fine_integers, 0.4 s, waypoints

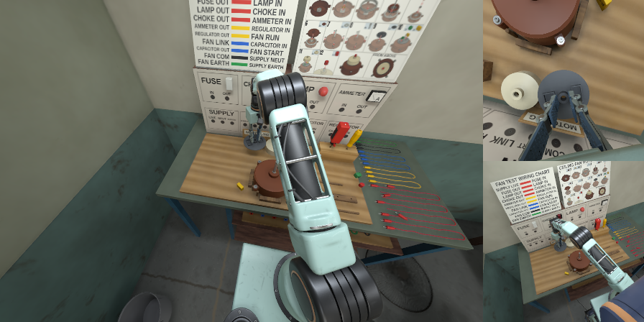R 640 199 122, 0 -1 -100, -53 85 0, 25. Base. Camera -5 149 721, 61 12 -78, 19 -98 0
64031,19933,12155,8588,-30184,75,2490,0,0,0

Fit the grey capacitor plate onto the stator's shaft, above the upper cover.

61421,17199,15461,1907,-31284,105,1933,-11,25,-1
